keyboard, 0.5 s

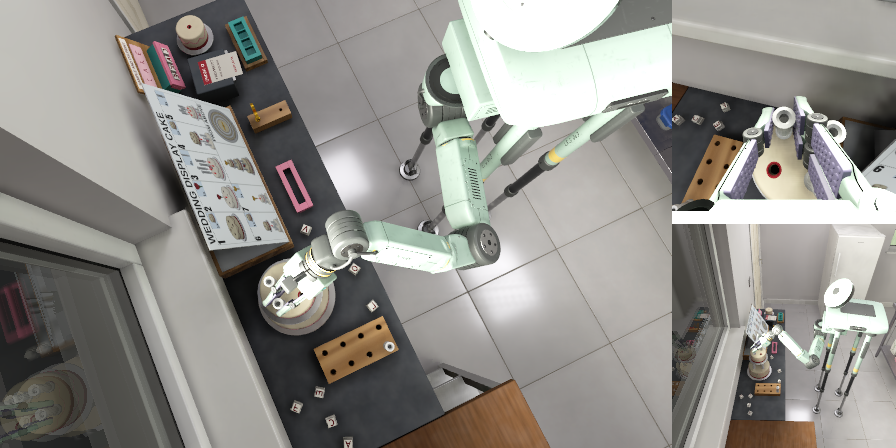R -123 994 45, -57 68 -46, -63 0 78, 21. Base. Camera 1287, 0 98 21, 100 0 0

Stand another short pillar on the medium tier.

> f2 z15
